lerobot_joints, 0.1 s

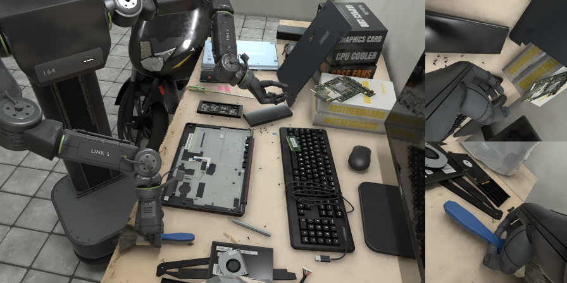R joints 79 0 -108 57 46 -72 109, 646 -2 13, 11 3 -99, 83 -55 7, 7, tips 15 24 91, 15 50 92, 5 37 53, -8 35 48, -18 35 43. L joints 45 91 -75 117 6 -65 -73, 457 558 132, 71 69 15, -10 -11 99, 21, tips 13 -22 105, 20 -55 105, 5 -56 105, -9 -34 56, -18 -33 50. Torso joints 643. Camera 1103 -155 798, -60 40 -69, 56 83 1
{"right_j1.pos": 78.9, "right_j2.pos": 0.4, "right_j3.pos": -107.6, "right_j4.pos": 57.4, "right_j5.pos": 45.7, "right_j6.pos": -71.9, "right_j7.pos": 109.2, "right_grip.pos": 9, "right_thumb_x.pos": 15.0, "right_thumb_y.pos": 24.2, "right_thumb_z.pos": 91.0, "right_index_x.pos": 15.0, "right_index_y.pos": 50.2, "right_index_z.pos": 92.1, "right_middle_x.pos": 5.5, "right_middle_y.pos": 37.2, "right_middle_z.pos": 53.2, "right_ring_x.pos": -7.9, "right_ring_y.pos": 35.1, "right_ring_z.pos": 47.6, "right_little_x.pos": -18.0, "right_little_y.pos": 34.6, "right_little_z.pos": 43.1, "left_j1.pos": 45.5, "left_j2.pos": 90.8, "left_j3.pos": -75.5, "left_j4.pos": 116.9, "left_j5.pos": 6.2, "left_j6.pos": -64.9, "left_j7.pos": -72.5, "left_grip.pos": 26, "left_thumb_x.pos": 12.9, "left_thumb_y.pos": -22.1, "left_thumb_z.pos": 104.7, "left_index_x.pos": 20.1, "left_index_y.pos": -55.4, "left_index_z.pos": 105.1, "left_middle_x.pos": 5.4, "left_middle_y.pos": -55.8, "left_middle_z.pos": 105.1, "left_ring_x.pos": -8.7, "left_ring_y.pos": -33.8, "left_ring_z.pos": 55.7, "left_little_x.pos": -18.1, "left_little_y.pos": -33.1, "left_little_z.pos": 50.0, "t1.pos": 642.7}

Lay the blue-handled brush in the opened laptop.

{"right_j1.pos": 83.7, "right_j2.pos": 2.2, "right_j3.pos": -107.0, "right_j4.pos": 65.0, "right_j5.pos": 47.6, "right_j6.pos": -72.7, "right_j7.pos": 106.2, "right_grip.pos": 0, "right_thumb_x.pos": 16.0, "right_thumb_y.pos": 37.1, "right_thumb_z.pos": 84.4, "right_index_x.pos": 18.1, "right_index_y.pos": 36.2, "right_index_z.pos": 83.8, "right_middle_x.pos": 5.5, "right_middle_y.pos": 36.8, "right_middle_z.pos": 53.4, "right_ring_x.pos": -8.4, "right_ring_y.pos": 35.7, "right_ring_z.pos": 47.0, "right_little_x.pos": -17.8, "right_little_y.pos": 34.7, "right_little_z.pos": 42.7, "left_j1.pos": 45.5, "left_j2.pos": 90.8, "left_j3.pos": -75.5, "left_j4.pos": 116.9, "left_j5.pos": 6.2, "left_j6.pos": -64.9, "left_j7.pos": -72.5, "left_grip.pos": 26, "left_thumb_x.pos": 13.0, "left_thumb_y.pos": -22.2, "left_thumb_z.pos": 104.7, "left_index_x.pos": 20.1, "left_index_y.pos": -56.3, "left_index_z.pos": 105.1, "left_middle_x.pos": 5.4, "left_middle_y.pos": -55.9, "left_middle_z.pos": 105.1, "left_ring_x.pos": -8.7, "left_ring_y.pos": -33.8, "left_ring_z.pos": 55.8, "left_little_x.pos": -17.5, "left_little_y.pos": -33.4, "left_little_z.pos": 49.2, "t1.pos": 642.9}
